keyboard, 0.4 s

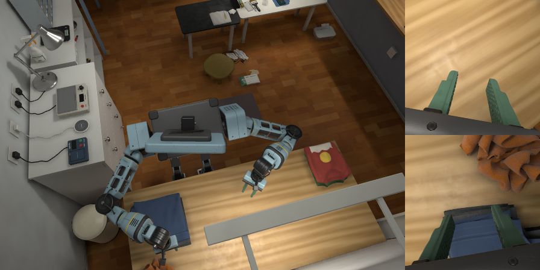R -168 1459 75, 12 97 -21, -96 5 -29, 52. L 237 1456 362, -25 88 -41, -86 -1 51, 41. Base. Camera 2414, 0 90 44, 100 1 0

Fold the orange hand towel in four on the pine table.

R> a18 r7 s17 i2 e9 j2 L> a7 r1 s3 k1 e4
